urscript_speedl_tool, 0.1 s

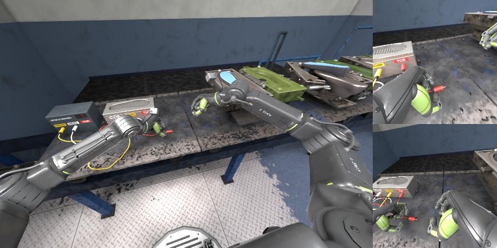R 24 350 464, -66 74 -13, -9 9 99, 9, tips 17 30 106, 18 65 108, 6 43 74, -10 40 66, -21 40 59. L -107 444 435, 55 83 12, 21 1 -98, 10, tips 17 -29 106, 18 -66 108, 6 -44 74, -10 -40 66, -22 -39 60. Base. Camera 472, 0 68 74, 100 1 0

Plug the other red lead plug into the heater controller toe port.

speedl(in_tool([0.000, 0.000, 0.000, 0.00, 0.00, 0.00]), a=5) # right
rq_move(230) # right
set_thumb([0.000, 0.000, 0.000]) # right
set_index([0.000, 0.000, 0.000]) # right
set_middle([0.000, 0.000, 0.000]) # right
set_ring([0.000, 0.000, 0.000]) # right
set_little([0.000, 0.000, 0.000]) # right
speedl(in_tool([0.002, 0.002, 0.004, 0.00, 0.00, 0.00]), a=5) # left
rq_move(229) # left
set_thumb([0.000, 0.000, 0.000]) # left
set_index([0.000, 0.000, 0.000]) # left
set_middle([0.000, 0.000, 0.000]) # left
set_ring([0.000, 0.000, 0.000]) # left
set_little([0.000, 0.000, 0.000]) # left
set_base([0.000, 0.000, 0.00])
